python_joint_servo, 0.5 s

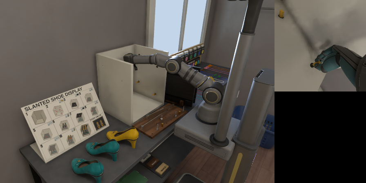R joints -11 56 -1 45 -85 63 -4, 697 -88 349, 0 -100 1, 97 -1 -26, 3, tips 13 30 104, 20 45 105, 5 47 105. Torso joints 574. Base. Camera -232 986 773, 58 -68 -45, -76 -65 2
arm.servo_j([-0.191, 0.983, -0.020, 0.778, -1.484, 1.107, -0.076])
arm.gripper.move(0.003)
arm.move_thumb(0.013, 0.030, 0.104)
arm.move_index(0.020, 0.045, 0.105)
arm.move_middle(0.005, 0.047, 0.105)
torso.move(0.574)
base.move(0.000, 0.000, 0.000)

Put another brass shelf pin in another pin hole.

arm.servo_j([-0.177, 0.965, -0.049, 0.830, -1.525, 1.055, -0.049])
arm.gripper.move(0.000)
arm.move_thumb(0.014, 0.042, 0.100)
arm.move_index(0.018, 0.039, 0.103)
arm.move_middle(0.004, 0.040, 0.102)
base.move(0.000, 0.000, 0.001)
